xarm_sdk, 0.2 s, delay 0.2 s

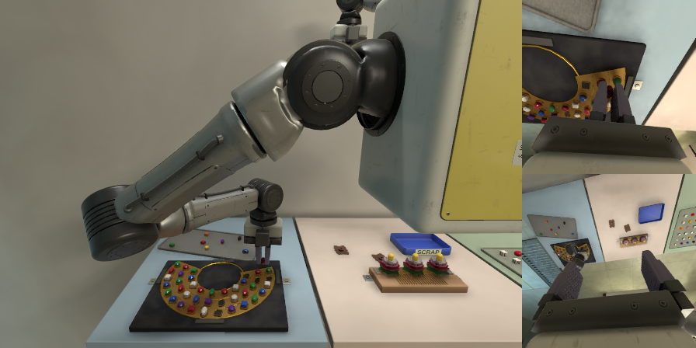R 525 46 569, 0 0 -100, 0 -100 0, 94. L 297 296 64, 1 0 -100, -10 -100 0, 11. Camera -340 317 456, 97 -2 -25, -2 -100 1
right.set_servo_cartesian([525.0, 45.6, 568.9, -180.0, 0.0, 0.0])
right.set_gripper_position(850)
left.set_servo_cartesian([296.7, 296.0, 64.0, -179.8, -0.5, -5.6])
left.set_gripper_position(95)

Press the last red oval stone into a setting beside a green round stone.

right.set_servo_cartesian([525.2, 45.6, 569.0, -180.0, 0.0, 0.0])
left.set_servo_cartesian([267.7, 280.8, 46.7, -180.0, -0.1, -6.5])
left.set_gripper_position(0)
